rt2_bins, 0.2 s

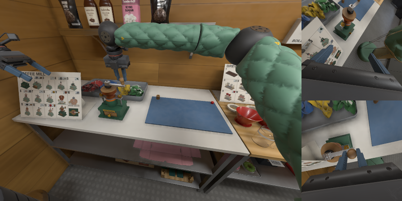R 621 297 265, 18 1 -98, 5 -100 0, 28. L 471 635 311, 19 -67 -72, -89 -42 15, 110. Camera 144 27 487, 80 18 -58, 22 -98 0

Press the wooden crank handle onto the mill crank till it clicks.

0 128 128 123 128 128 128 216 128 128 128 128 128 128 0
